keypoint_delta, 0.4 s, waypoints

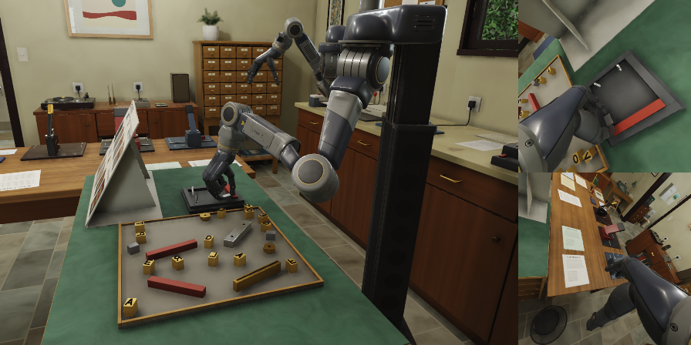R 20 134 1557, 0 100 0, -96 0 29, 96, tips 15 -12 123, 21 106 124, 4 106 125, -13 107 122, -28 104 102. L -92 410 1009, 34 93 12, 89 -36 30, 14, tips 15 -26 124, 15 -65 126, 7 -45 63, -10 -41 56, -22 -41 51. Base. Camera 446, 1 32 95, 100 -2 0

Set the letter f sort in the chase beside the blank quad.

R500500500t500500500 L502464496505499499496503498t500501500i500495500m500501510r500501508l500502505 B500500500
